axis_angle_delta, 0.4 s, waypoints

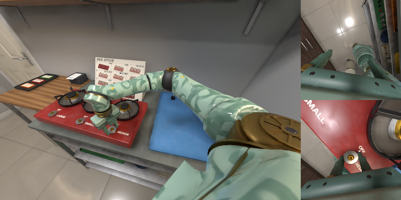R 481 -98 84, 0 0 -100, 21 -98 0, 42. L 357 354 283, 0 0 -100, 0 -100 0, 110. Base. Head -41 40. Camera 132 -55 519, 58 -50 -64, -65 -76 0

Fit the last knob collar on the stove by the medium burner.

right position: 0.0 0.0 -0.1; rotation: 0.63 0.75 -0.21 0.2; gripper: 5.7
left position: 0.0 -0.1 0.0
base: 0.0 0.0 0.0
